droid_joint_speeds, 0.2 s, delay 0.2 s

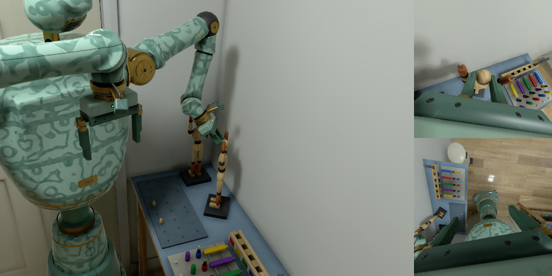R joints 123 17 -93 101 -94 109 -132, 348 -18 645, 0 1 -100, 0 -100 -1, 110. L joints 6 113 -92 132 -22 -62 -3, 148 561 335, 54 41 -74, 62 -79 2, 29. Torso joints 516. Base. Camera 965 -336 1080, -61 60 -51, 67 74 7

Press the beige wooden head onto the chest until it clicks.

[0.00, 0.00, 0.00, 0.00, 0.00, 0.00, 0.00, 0.00, 0.00, -0.01, -0.01, -0.01, -0.01, 0.00, 0.01, 1.00, 0.000, 0.000, 0.000, 0.00]
